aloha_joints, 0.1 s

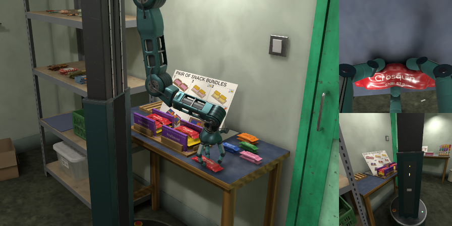R joints 9 1 77 33 -100 56, 334 21 15, 0 0 -100, 42 -91 0, 44, tips 0 -29 152, 26 15 152, -27 15 152. Torso joints 824. Base. Camera 614 -1328 730, -30 89 -34, 95 32 1
[0.152, 0.010, 1.339, 0.576, -1.746, 0.972, 0.29, 0.000, -0.029, 0.152, 0.026, 0.015, 0.152, -0.027, 0.015, 0.152, 0.824, 0.000, 0.000, 0.000]

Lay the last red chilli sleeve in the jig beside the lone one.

[0.153, 0.003, 1.372, 0.579, -1.768, 0.986, 0.26, 0.000, -0.028, 0.151, 0.024, 0.014, 0.151, -0.024, 0.014, 0.151, 0.824, 0.000, 0.000, 0.000]
